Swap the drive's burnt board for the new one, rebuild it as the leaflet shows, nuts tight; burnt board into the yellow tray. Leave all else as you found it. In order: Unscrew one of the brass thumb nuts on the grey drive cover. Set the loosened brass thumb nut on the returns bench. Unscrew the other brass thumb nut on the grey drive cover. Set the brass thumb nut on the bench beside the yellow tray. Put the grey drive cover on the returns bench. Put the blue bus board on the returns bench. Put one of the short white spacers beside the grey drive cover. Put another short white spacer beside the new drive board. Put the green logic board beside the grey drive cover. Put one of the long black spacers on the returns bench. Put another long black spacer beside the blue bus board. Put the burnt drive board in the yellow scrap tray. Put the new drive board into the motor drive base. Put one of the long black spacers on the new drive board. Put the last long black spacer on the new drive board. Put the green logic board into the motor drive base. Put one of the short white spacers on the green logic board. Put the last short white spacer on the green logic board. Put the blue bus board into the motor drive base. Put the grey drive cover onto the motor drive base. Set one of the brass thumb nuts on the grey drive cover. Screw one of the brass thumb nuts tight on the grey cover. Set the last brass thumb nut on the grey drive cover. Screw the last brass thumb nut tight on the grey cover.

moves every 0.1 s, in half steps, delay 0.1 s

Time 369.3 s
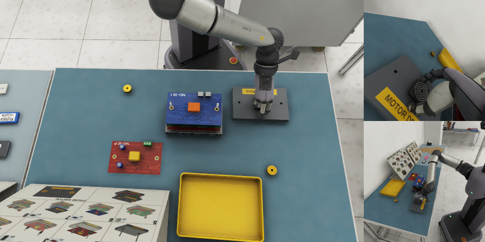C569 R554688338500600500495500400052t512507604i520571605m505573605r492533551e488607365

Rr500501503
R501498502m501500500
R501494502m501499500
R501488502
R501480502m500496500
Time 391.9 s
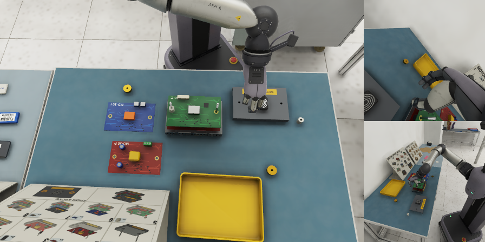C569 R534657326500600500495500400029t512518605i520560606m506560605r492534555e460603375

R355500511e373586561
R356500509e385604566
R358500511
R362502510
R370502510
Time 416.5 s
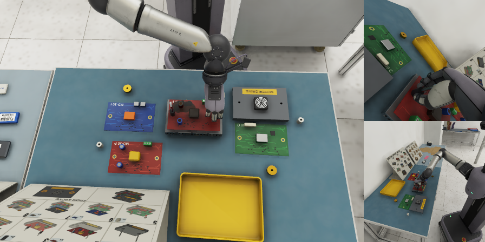C569 R517680327500600500495500400008t513528604i520550605m505548605r492534554e450615377

Ri499493497r500500498
Rt501511496r500500498
Rr500500498
hold
Rr500500498
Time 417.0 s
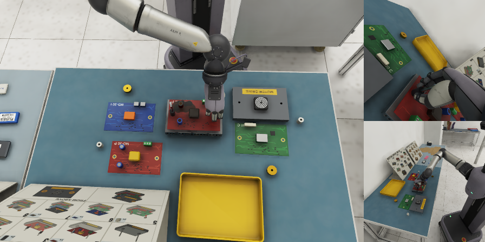C569 R517680327500600500495500400008t513528604i520550605m505548605r492534551e450615377

R501496502
R501488502
R501474502r500501498
R501452502
R501432502
R501414502
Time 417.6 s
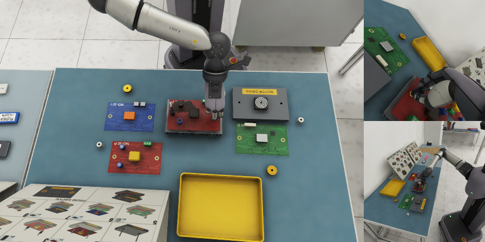C569 R517676327500600500495500400008t513528604i520550605m505548605r492535548e450614378

R501406502r499501499
R501406502e494484511
R504414502
R518430503
R539446505
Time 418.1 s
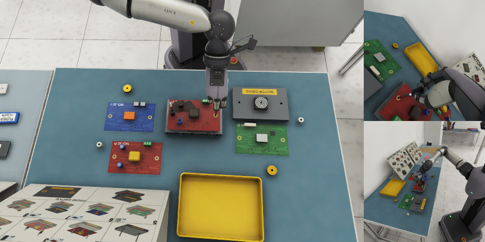C569 R518657327500600500495500400008t513528604i520550605m505548605r491536547e449609380

R572468512
R601484515
R621496519
R630502521e616456465
R633510521e620468466
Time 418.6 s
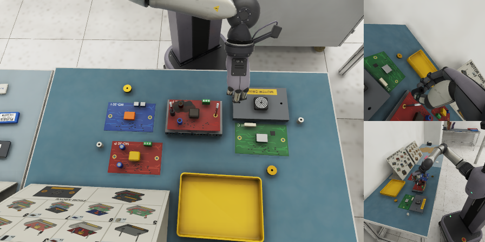C569 R532652329500600500495500400008t513528604i520550605m505548605r491536547e461600376

R633516521e624478471
R630524521e626486477
R629532522e624498481
R625544521e623510485
R619556520e620522488
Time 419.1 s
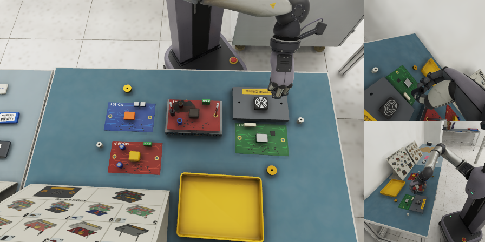C569 R561657333499600500495500400008t513528604i520550605m505548605r491536547e491596370

R609572518e612534492
R595586517e603546492
R576602513e587554493
R557610511e571558493
R536606508e553556493
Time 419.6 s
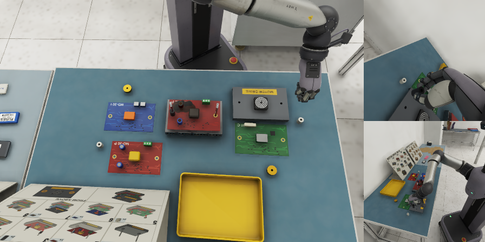C569 R579671336499600501495501400008t513529604i520550605m505548605r491536547e509602369

R521592506
R508566503
R503542503t501509497m500496498
R500522503t500507498i499495498
R500510503
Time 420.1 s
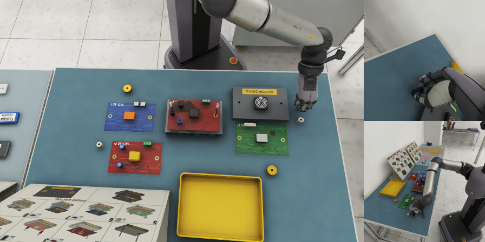C569 R584688337500600500495500400008t513528604i520550605m505548605r491536547e517611368

Rm500497499
hold
hold
hold
hold
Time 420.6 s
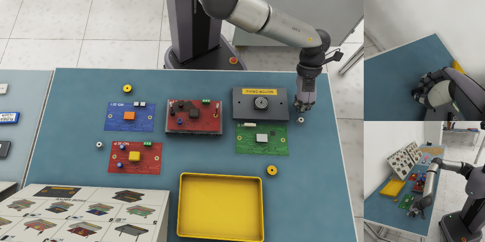C569 R584690337500600500495500400008t513528604i520550605m505548605r491536547e517612368

Rt500504499i499498499m500498499
Rt501500500i500499500m500499500
Rt500498500i500501500m500502500
Rt500497500i500503500m500503500
Rt500497500i500504500m500505500
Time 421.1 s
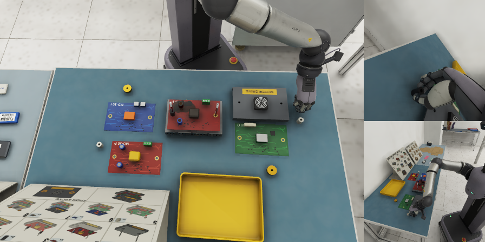C569 R584690337500600500495500400011t513526604i521551605m505549605r491536547e517612368

Rt500493500i500509500m500511500r500499502
Ri500507500m500509500r501498505
Rt499495500r501498506
Rr501499505
Rr500500504
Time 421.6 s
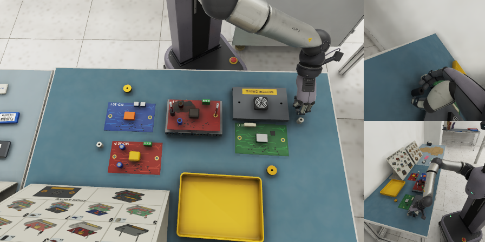C569 R584690337500600500495500400027t513519604i520559605m505560605r492534552e517612368

Ri500501501
R500496500r500500502
R500494500
R500490500
R500484503
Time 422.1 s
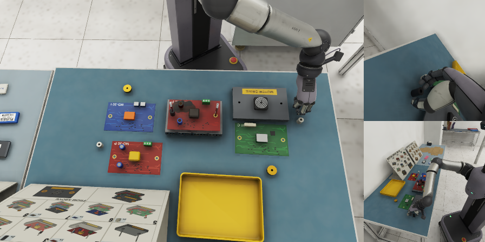C569 R584689337500600500495500400029t512518604i520560606m505560605r492534555e517612368

R500476503
R500462503
R496444501
R484422500e469462504
R466398498e447450504
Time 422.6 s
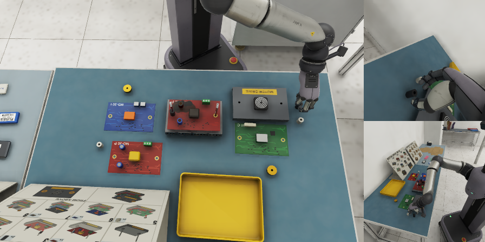C569 R584683337500600500495500400029t512518604i520560606m505560605r492534555e516609368

R442390498e423446504
R414396496e400446505
R391412495e382454508
R376432492e369466512
R366452493e363482514
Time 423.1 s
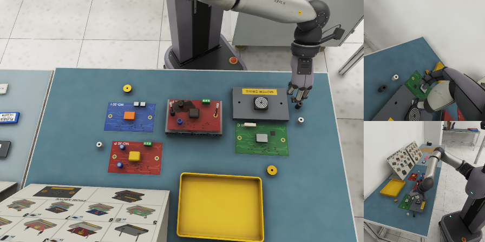C569 R566662335500600500495500400029t512518604i520560606m505560605r492534555e494597370

R360468493e359498518
R357480492e357514525
R355490492e358530532
R355494492e359544539
R355498492e362558547
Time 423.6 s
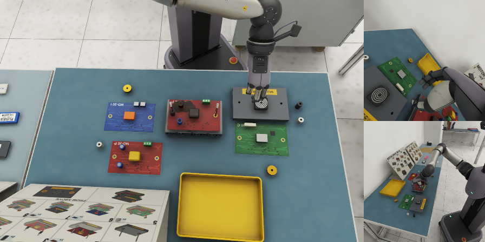C569 R537657333500600500495500400029t512518604i520560606m505560605r492534555e465600375

R356498491e368576553
R357500492e376596559
R357500492
R357500492
R363502493
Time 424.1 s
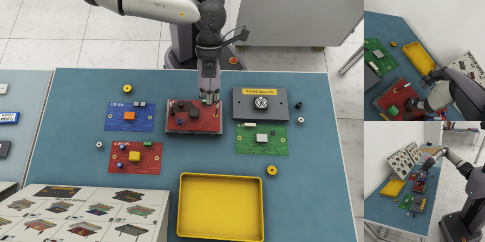C569 R510657330501600500495500400029t512518604i520560606m505560605r492534555e443614384

R370502492
R390508493e467610553
R417518496e480580544
R446522497
R472514498
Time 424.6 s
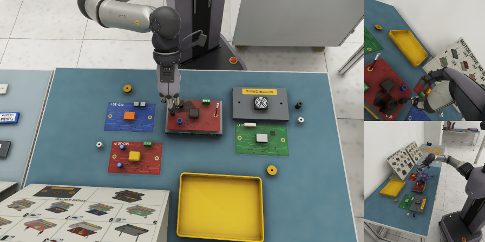C569 R486659329501600500496500400029t512518604i520560606m505560605r492534555e431641397

R489506499
hold
hold
hold
R503514500
R503532500
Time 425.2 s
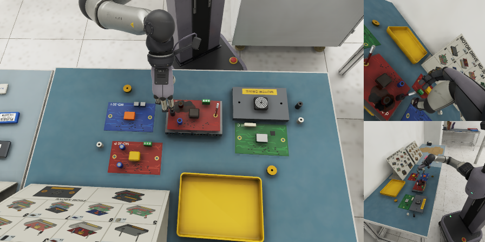C569 R484661329500600500495500400029t512518604i520560606m505560605r492534555e431642398

R501556502
R501572502
R501580502
R501574502
R501558502
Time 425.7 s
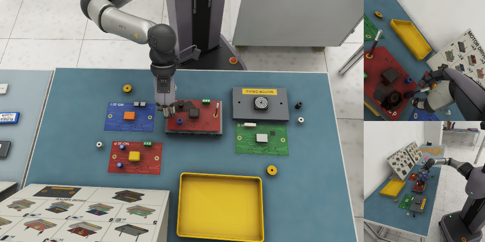C569 R484674329500600500495500400029t512518604i520560606m505560605r492534555e430646402

R501540502
R501522502
hold
hold
hold
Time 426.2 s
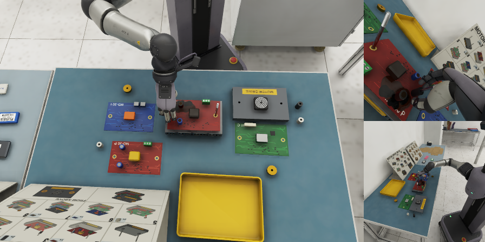C569 R484680329500600500495500400029t512518604i520560606m505560605r492534555e430647403

hold
Rt500505500i500493500m500495500
hold
Rt500505500i500493499m500495500
Rt500504500i499493499m500495500
Rt500504500i499494500m500495500
Rt500504500m500495500
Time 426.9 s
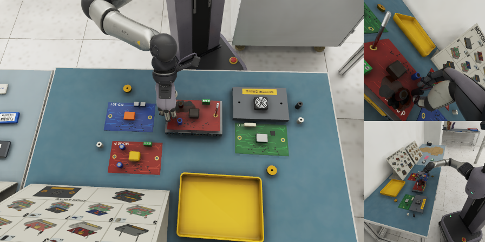C569 R484680329500600500495500400015t513524604i520551605m505553605r492534555e430648403

Rt500504500i500501500m500495500
Rt500502500i500501499m500495500
Ri500497499m500499499
Rt501506498i500494499m500498498r500500499
Rt501508498m500497498r500500497
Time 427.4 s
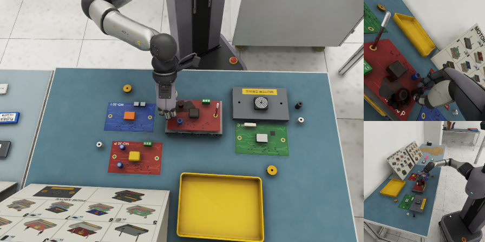C569 R484680329500600500495500400011t513526605i520551605m505549606r492534555e430648403

Rt501509497i499494498
Rt501509497m499496498
Rr500500498
R503494500r500500498
R503482500i498494498r500500498
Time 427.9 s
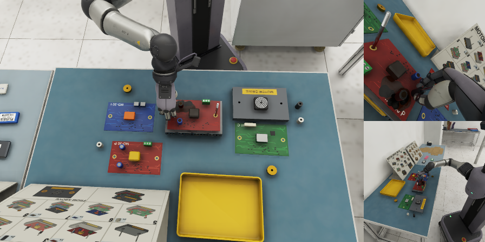C569 R484680329500600500495500400008t513527604i520549605m505549605r492534552e430648403

R503462500t501509497i498493498r500500498
R501442502r500500498
R501424502r500500498
R501410502r500501498
R501406502t502510497
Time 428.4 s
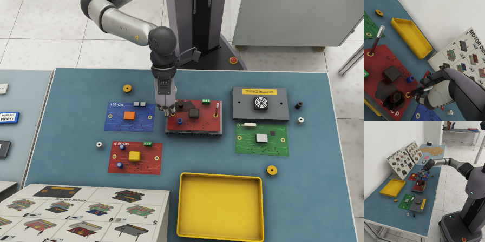C569 R484672329500600500495500400008t512528604i520549606m505548604r492534549e430646401

R503408500i499492497
R490420501r499501499
R471436504
R440456505
R405476507t502507498i498494498m501498500
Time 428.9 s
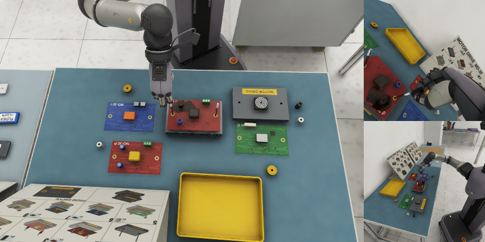C569 R483655329500600500495500400007t512528604i521548605m505548604r491536547e431641398

R376492508r500501500
R361502508t502509498m500497499
R355512511t502510497i498493497m500496498
R355520511t503511497i498492497m500495498
R358532511
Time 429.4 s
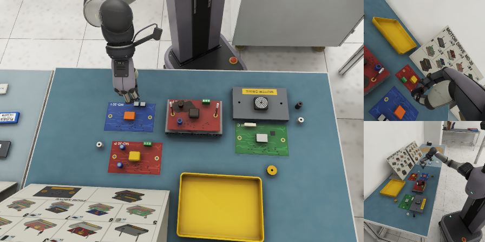C569 R459653330501600500495500400008t512528604i520548605m505549605r491537547e430652406

R359544510
R369560509
R379578508
R396596506
R417614506e514542541
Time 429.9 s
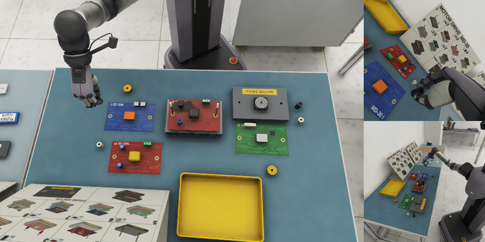C569 R431662331501600500495500400008t513528604i520548605m506548605r491537547e430661415

R442618506e518542535
R466610504e518538529
R483588502e516530524
R496562501
R498536501
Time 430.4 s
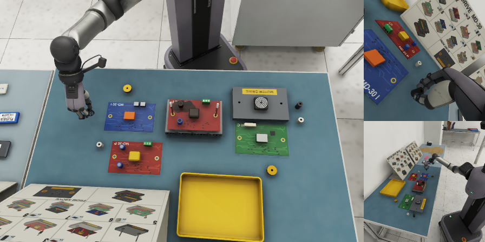C569 R419686332500600500495500400008t513528604i520548605m506548605r491537547e434669423

R501518502
hold
hold
hold
hold
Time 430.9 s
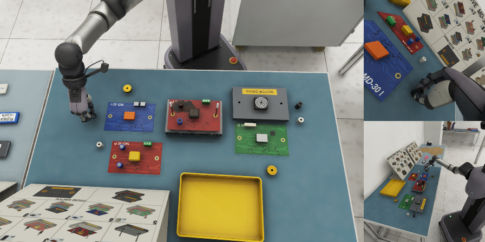C569 R418689332500600500495500400008t513528604i520548605m506548605r491537547e434670424

Rt501506498i499496498m500498499
Rt499500500i500499500m500499500
Rt500498500i500502500m500502500
R502498499t500497500i500503500m500503500
Rt501497500i500504500m500505500
Rt500493500i500510500m500510500r500499502
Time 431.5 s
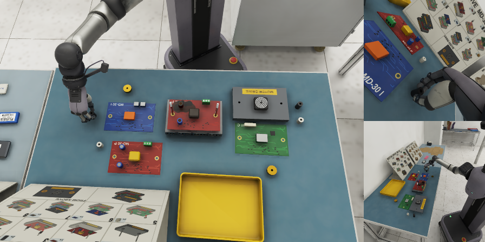C569 R418689332500600500495500400013t512525604i520551605m506550605r491537547e434670424

Rt500487500i500515500m500515500r500499504
Rt500490500r500499504
Rt500493500r500499505
hold
Rr500499504
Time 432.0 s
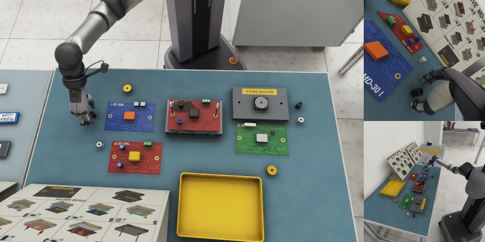C569 R418689332500600500495500400039t513513604i520566605m506565605r491535552e434670423

hold
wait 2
R503494500
R503490500
R503484500
R501476502
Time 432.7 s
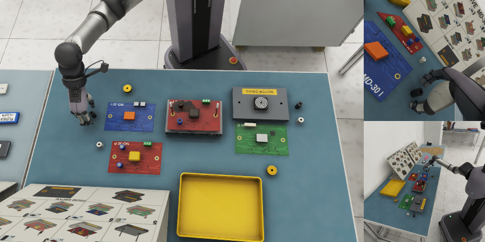C569 R418689332500600500495500400041t512512604i520566605m506566605r491534555e434670423

R503462500
R506446500e492486485
R516426500e490480480
R533404498e489474472
R555394496e488468468
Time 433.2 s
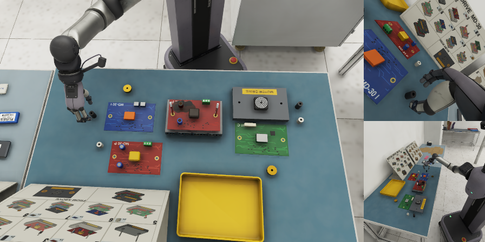C569 R419681332500600500495500400041t512512604i520566605m506566605r491534555e432667422

R581398495
R602414495
R618432495
R628450494
R634466494e498472464
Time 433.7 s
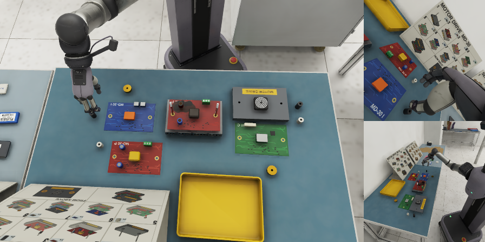C569 R435662331500600500495500400041t512512604i520566605m506566605r491534555e430660415

R638478493e500470460
R641488493
R641494493
R641496493
R641498493
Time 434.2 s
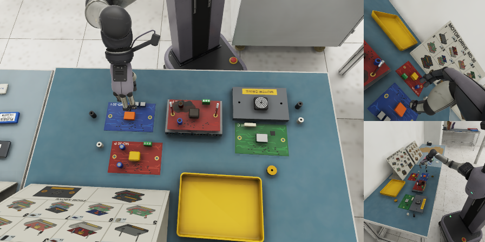C569 R462657330499600500495500400041t512512604i520566605m506566605r491534555e430653407

R641500493
R636500494
R628502497
R606508497
R580516497
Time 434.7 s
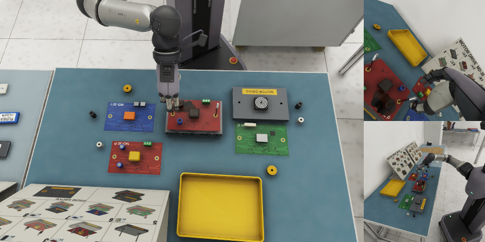C569 R490657328499600500495500400041t512512604i520566605m506566605r491534555e433635394

R550520499
hold
R511506501
hold
hold
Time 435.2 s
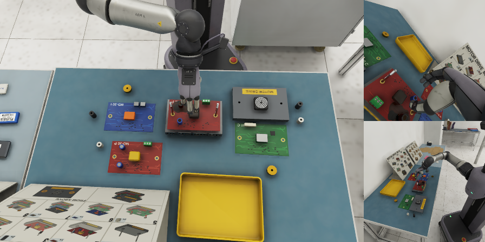C569 R501660328500600500495500400041t512512604i520566605m506566605r491534555e436626389

hold
R501516502
R501534502
R501562502
R501582502
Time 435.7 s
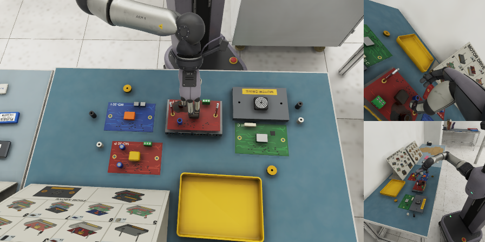C569 R501664328500600500495500400041t512512604i520566605m506566605r491534555e436627389

R501588502
R501582502
R501564502
R501546502
hold
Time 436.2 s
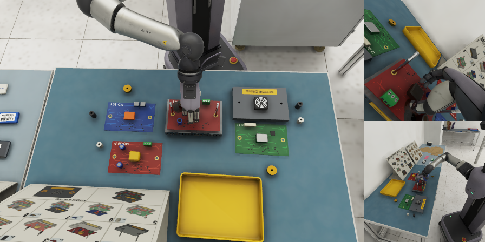C569 R501680328500600500495500400041t512512604i520566605m506566605r491534555e436630389

hold
hold
R501500502
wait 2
Rt500505500i500495500m500495500
hold
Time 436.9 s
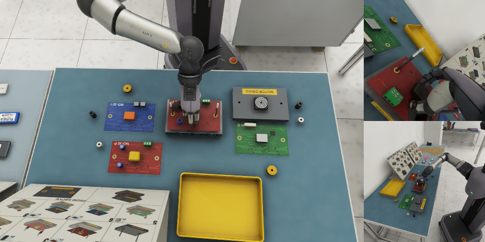C569 R501682328500600500495500400040t513513604i520566605m506565605r491534555e436630389

Rt500505500i500495500
Rt500504500i500495500m500495500
Rt500504500i500495500m500495500
Rt500504500i500495500
Rt500504500i500495500
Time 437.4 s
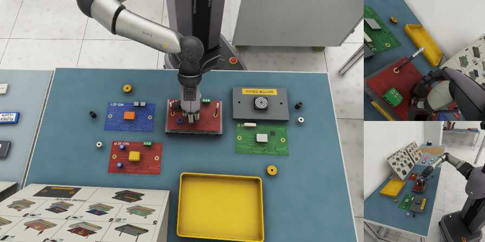C569 R501682328500600500495500400027t513519604i520559605m506559605r491534555e436630389

Rt500501500i500499500m500499500
Rt501508499i499496499m500496499r501500499
Rt501516495i499492497m499492497r500500498
Rt502521493i498489497m499489496
Rr500500498
Rt502520494i498488497m500488496r500500498
Rr500500498
Rr500500498
Ri499488497m499489496r500500498
hold
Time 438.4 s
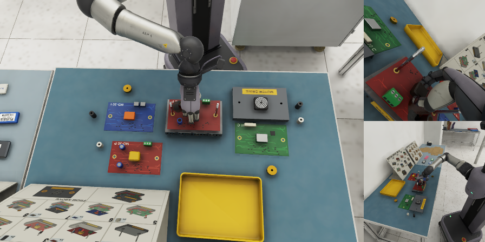C569 R501682328500600500495500400022t513522604i519557605m506557605r491534551e436630389

Rr500501498
R501492502
R501482502
R501462502r500501498
R501438502
R501420502
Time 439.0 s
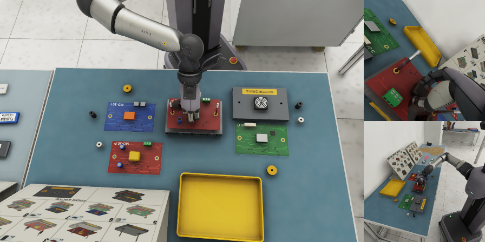C569 R501679328500600500495500400022t513521604i520557606m505557605r491536548e436630389

R501406502
R501402502
R501404502
R505418490
R509434471
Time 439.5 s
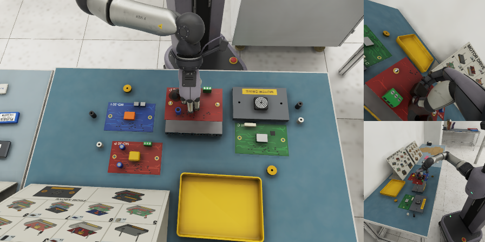C569 R501659328500600500495500400022t513521604i520556606m505556605r491536547e437626389

R514456440
R520474405
R525488377
R527496361
R529500354497502500500
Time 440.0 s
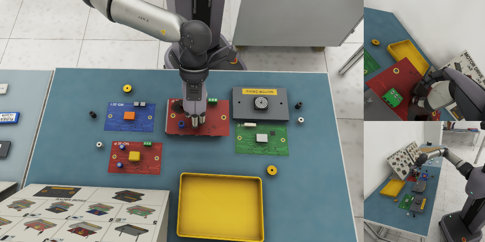C569 R504654312500600501495501400022t513521604i520556606m505556605r491536547e444615383

R531504353
R530514356
R530530359
R527552370t501521493m500490496
R522576392
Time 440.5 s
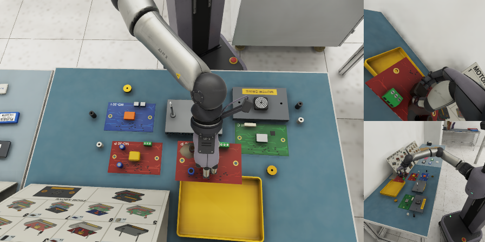C569 R510657282500600501494501400022t513521604i520556606m505556605r491536547e467608370

R516590422
R509588452
R503570476
hold
R500518497
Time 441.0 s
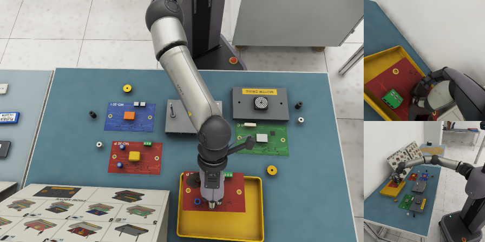C569 R513673269500600500494500400022t512521604i520556606m506556605r491536547e485620362

hold
hold
hold
hold
B503500500
B506499500
